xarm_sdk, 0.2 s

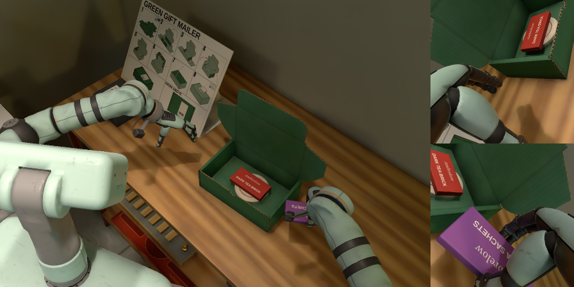R 484 -300 936, 0 2 -100, 97 25 0, 52, tips 13 7 105, 17 71 105, 3 71 105. L 555 112 940, -1 0 -100, -61 80 1, 81, tips 13 10 103, 18 -89 104, 4 -90 106. Base. Camera -122 -329 1865, 59 28 -76, 41 -91 -1
right.set_servo_cartesian([484.1, -299.7, 935.9, 179.8, -1.0, 104.8])
right.set_gripper_position(547)
right.move_thumb(13.0, 6.6, 104.5)
right.move_index(17.2, 70.8, 105.3)
right.move_middle(3.3, 71.3, 105.2)
left.set_servo_cartesian([554.8, 111.7, 939.5, 179.6, -0.4, -142.7])
left.set_gripper_position(850)
left.move_thumb(12.8, 10.2, 103.4)
left.move_index(17.8, -89.1, 104.1)
left.move_middle(3.6, -90.1, 105.6)
base.move(0.0, 0.0, 0.0)

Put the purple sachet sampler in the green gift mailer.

right.set_servo_cartesian([509.2, -238.2, 938.0, 178.8, -0.8, 94.8])
right.set_gripper_position(392)
right.move_thumb(14.0, 29.6, 101.5)
right.move_index(16.9, 57.5, 104.2)
right.move_middle(3.6, 63.2, 104.0)
left.set_servo_cartesian([554.9, 111.9, 940.0, 179.7, -0.4, -142.7])
left.move_thumb(13.5, 9.9, 102.8)
left.move_middle(3.6, -90.0, 105.6)
base.move(0.2, 0.1, 0.0)
